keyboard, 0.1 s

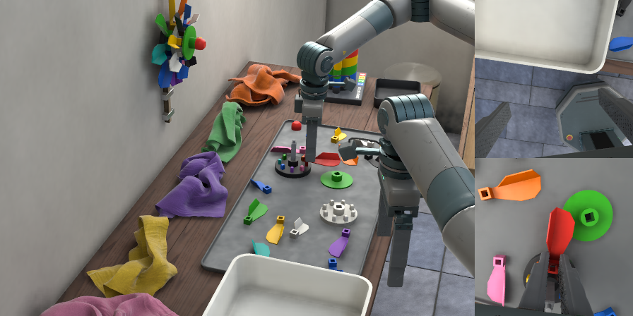R 184 998 1713, 0 100 1, -13 1 -99, 15. L 259 820 1074, 0 100 0, 3 0 100, 128. Camera 1048, 0 51 86, 100 0 0

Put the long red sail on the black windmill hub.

R> f4 x15
